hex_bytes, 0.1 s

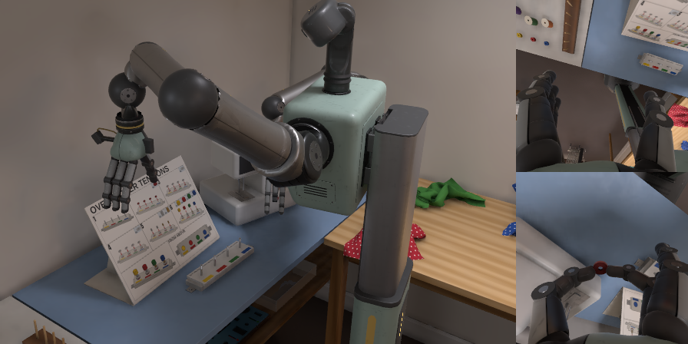R 73 921 1735, -1 100 0, -6 0 -100, 14, tips 0 -18 129, 23 82 143, 0 13 130, -23 90 139. L -267 619 1197, 0 100 0, 40 0 92, 126, tips 0 76 145, 23 -74 147, 0 -74 147, -23 -74 147. Base. Camera 1047, 1 43 90, 100 -2 0

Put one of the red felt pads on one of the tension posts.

73F91E7FC800800800FFF800800800800800800800800800800800800800800800800800800000800800800800800800800800800800800800800800800
